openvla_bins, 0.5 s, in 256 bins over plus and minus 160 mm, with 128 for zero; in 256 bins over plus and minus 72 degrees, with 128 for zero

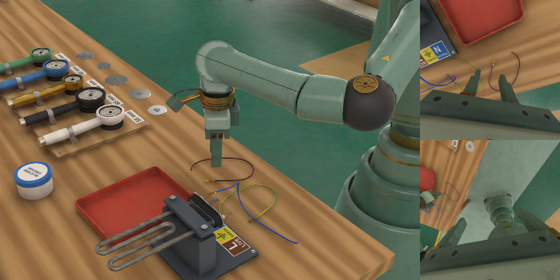R 130 -405 1273, -1 83 55, 20 -54 82, 110. L 12 29 1185, -1 83 55, -4 -55 83, 40. Camera 753, 1 -84 -55

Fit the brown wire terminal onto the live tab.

128 128 128 128 128 128 255 127 149 149 128 129 129 94
